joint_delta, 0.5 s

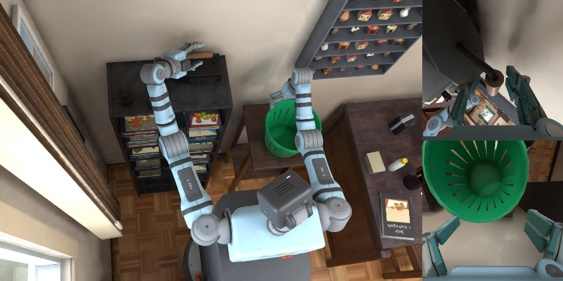R joints 70 0 45 0 -115 0, 553 -212 1126, 0 0 -100, 0 100 0, 120. L joints 89 15 46 54 -94 -98, 634 173 1421, 55 -69 -47, 66 2 75, 54. Torso joints 488. Camera -128 334 2647, 33 -13 -93, -13 -99 9

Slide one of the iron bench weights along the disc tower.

R502501495500502500500 L494574608552420611500
